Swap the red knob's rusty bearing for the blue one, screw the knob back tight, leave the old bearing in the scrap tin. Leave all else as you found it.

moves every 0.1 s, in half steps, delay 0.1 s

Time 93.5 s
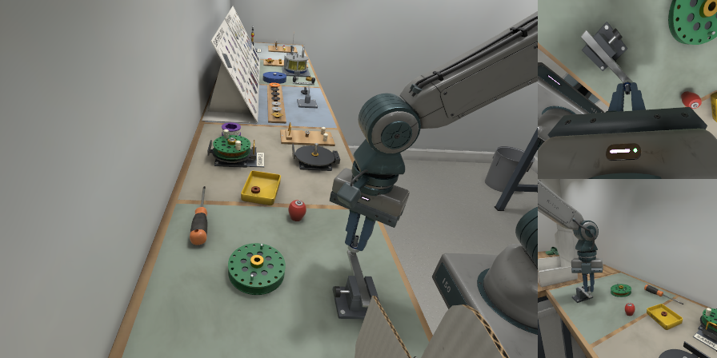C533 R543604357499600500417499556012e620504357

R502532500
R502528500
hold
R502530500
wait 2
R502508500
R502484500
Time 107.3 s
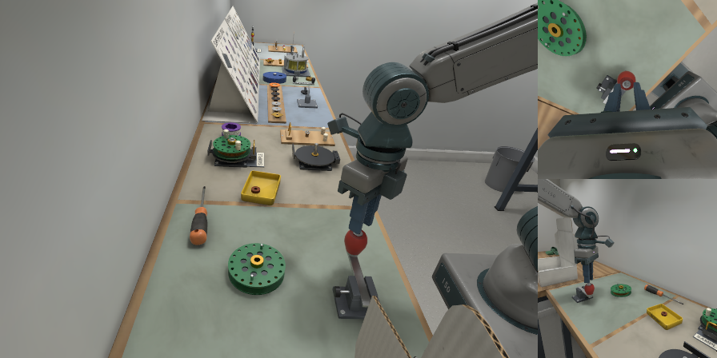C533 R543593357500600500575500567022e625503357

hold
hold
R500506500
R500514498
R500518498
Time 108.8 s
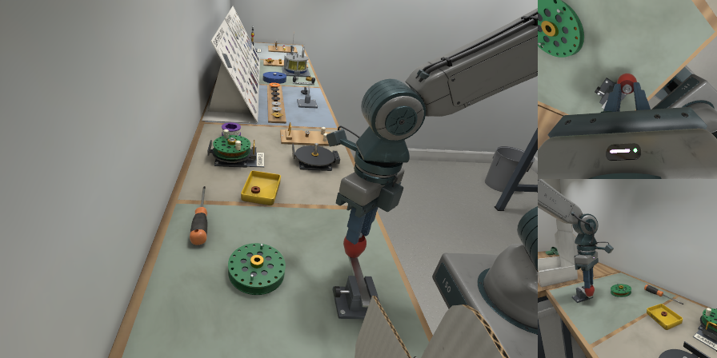C533 R543599356499600500575501567022e623503357

R502502500
R502494500
R502488500
R500488502
hold
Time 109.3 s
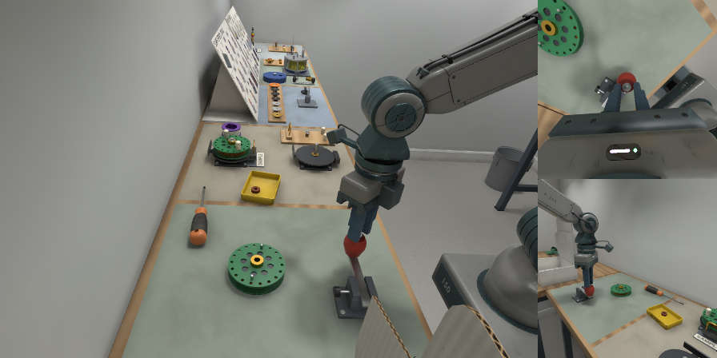C533 R543597356500600500575500567022e623503357

hold
R500498500500500500495
R500500500
R500500500500508500489
R500502500500544500500
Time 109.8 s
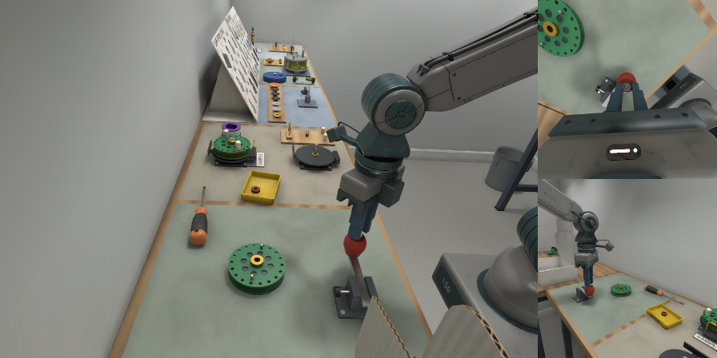C533 R543597356500600500575501566008e624503357

R502504502500586500500
R502504502502608500500
R502504502502614498500
R502504502500616498500
R502504502500616500500
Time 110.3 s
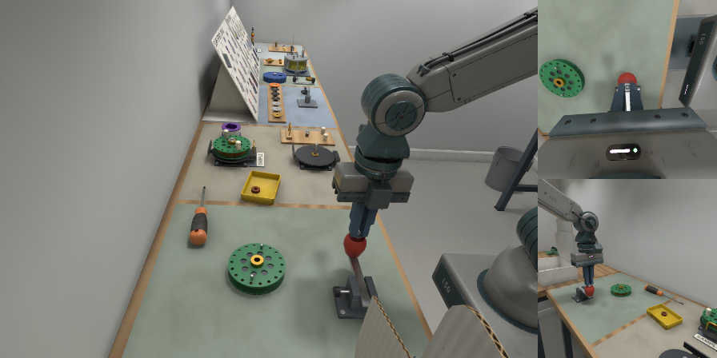C533 R543597356500600500600500495008e623503357

R502504502502616500500
R502504502502614498500
R502504502500614498500
R502504502500616498500
R502504502500616498500
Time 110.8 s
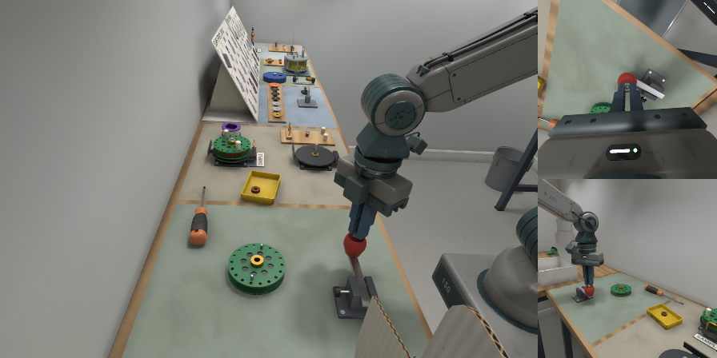C533 R543597356499600500550500413008e623503357

R502504502502614498500
R502504502502614498500
R502504502502616498500
R502504502500616500500
R502504500500616500500
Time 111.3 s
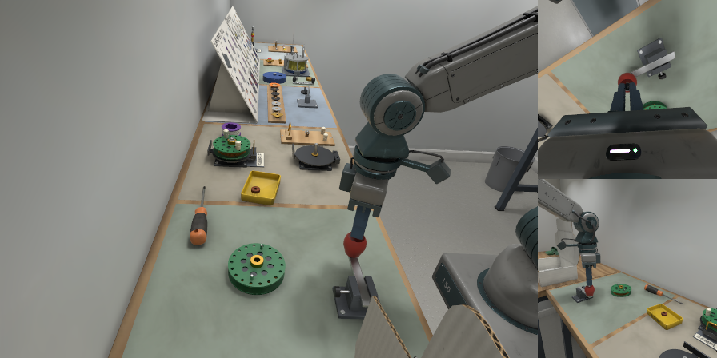C533 R543597356500600500454500411008e623503357

R502504500500614500500
R502504500502614498500
R502504500502614498500
R502504500500616498500
R502504500500616500500
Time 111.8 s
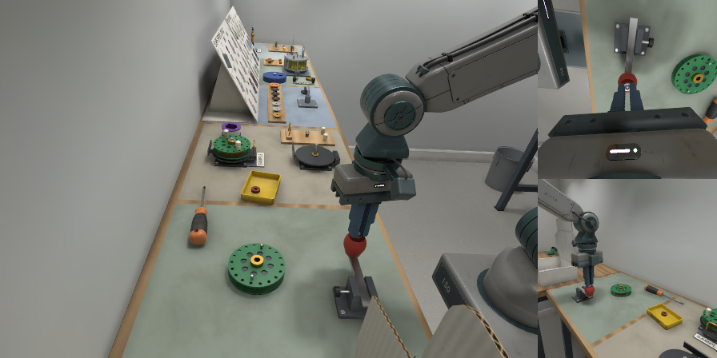C533 R543597356500600500400500490008e623503357

R502504500500616500500
R502504500500614500500
R502504500500614498500
R502504500500616498500
R502504500502600498509
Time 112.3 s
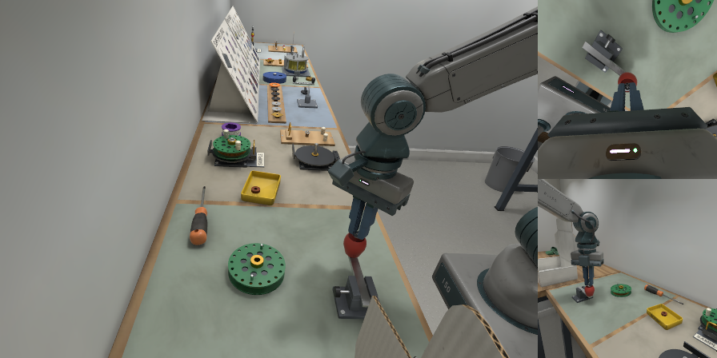C533 R543597356500600499446500584008e623503357

R502502500502524500500
R500500500500442500500
R500500500498394500500
R500500500498384500500
R500500500498382500500
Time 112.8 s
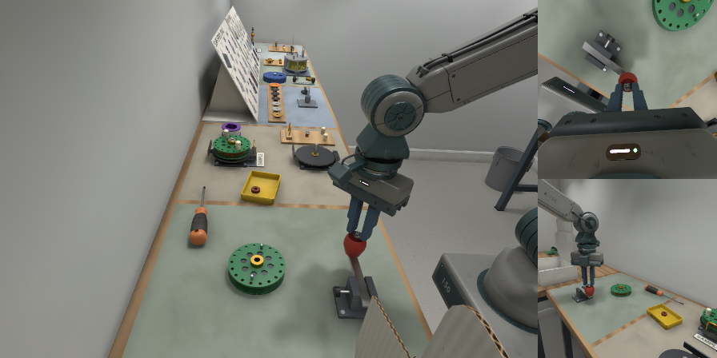C533 R543597356500600500424500565017e623503357

R500500500500382500500
R500500500500382500500
R500500500500382500500
R500500502498382500500
R500500502498382500500
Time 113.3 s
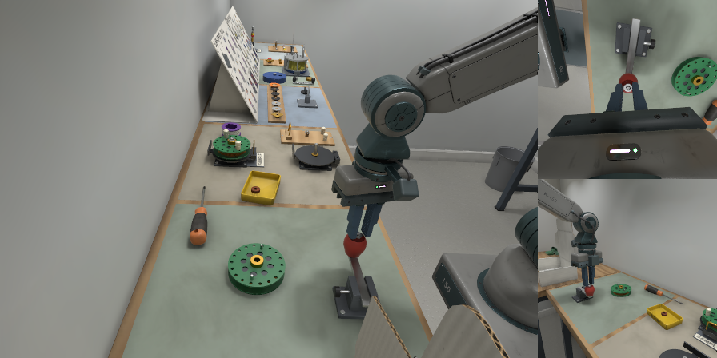C533 R543597356500600500405500468017e623503357

R500500500498382500500
R500500498500382500500
R500500500500382500500
R500500500500382500500
R500500500498382500500
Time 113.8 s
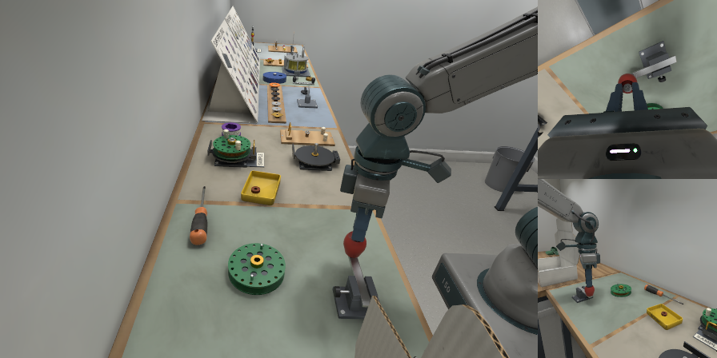C533 R543597356500600500479500402017e623503357

R500500500498382500500
R500500500500382500500
R500500500500382500500
R500500500500382500500
R500500502498382500500
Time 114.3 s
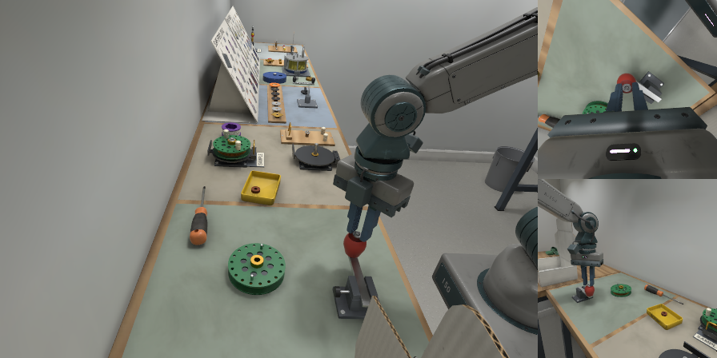C533 R543597356500600500574500432017e623503357

R500500500498382500500
R500500500498382500500
R500500500500382502500
R500500500500382502500
R500500500500382500500
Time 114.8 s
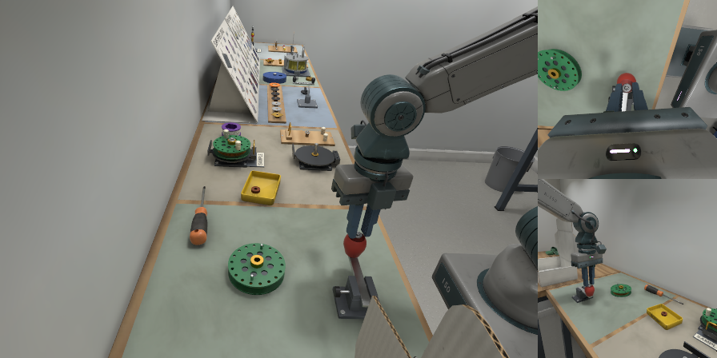C533 R543597356500600500596500529017e623503357

R498500500498382500500
R500500500498382500500
R500500500500390500500
R500500500500428500500
hold
